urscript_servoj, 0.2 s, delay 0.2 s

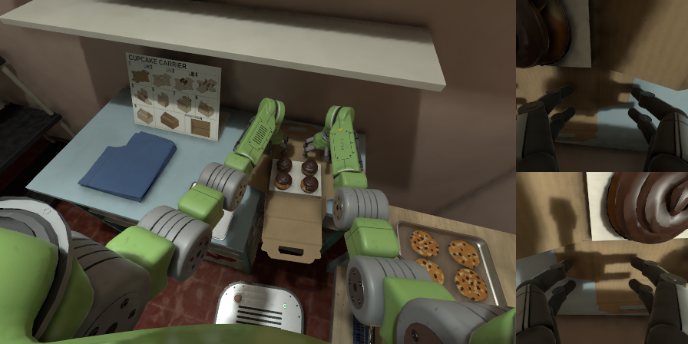R joints -3 27 33 33 153 94 64, 692 -163 28, 24 3 -97, -1 100 3, 84, tips 18 -50 147, 18 50 147, -18 50 147, -18 -50 147. L joints -16 38 17 37 150 94 78, 692 36 28, 24 -3 -97, 0 100 -3, 84, tips 18 50 146, 18 -50 147, -18 -50 146, -18 50 147. Torso joints 749. Base. Head 8 57. Camera 105 9 742, 54 8 -84, 14 -99 0
servoj([-0.0488, 0.4757, 0.5780, 0.5698, 2.6691, 1.6428, 1.1208]) # right
rq_move(85) # right
set_thumb([0.018, -0.050, 0.147]) # right
set_index([0.018, 0.050, 0.147]) # right
set_middle([-0.018, 0.050, 0.147]) # right
set_ring([-0.018, -0.050, 0.147]) # right
servoj([-0.2735, 0.6673, 0.3054, 0.6386, 2.6117, 1.6354, 1.3590]) # left
rq_move(86) # left
set_thumb([0.018, 0.050, 0.146]) # left
set_index([0.018, -0.050, 0.147]) # left
set_middle([-0.018, -0.050, 0.146]) # left
set_ring([-0.018, 0.050, 0.147]) # left
set_torso([0.749])
set_base([0.000, 0.000, 0.0000])
set_head([0.1409, 0.9950])

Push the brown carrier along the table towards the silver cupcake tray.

servoj([-0.0486, 0.4781, 0.5788, 0.5638, 2.6356, 1.6486, 1.1220]) # right
set_thumb([0.019, -0.050, 0.147]) # right
servoj([-0.3112, 0.7079, 0.2748, 0.6059, 2.5812, 1.6173, 1.4023]) # left
set_thumb([0.018, 0.049, 0.146]) # left
set_index([0.018, -0.050, 0.146]) # left
set_ring([-0.018, 0.049, 0.146]) # left
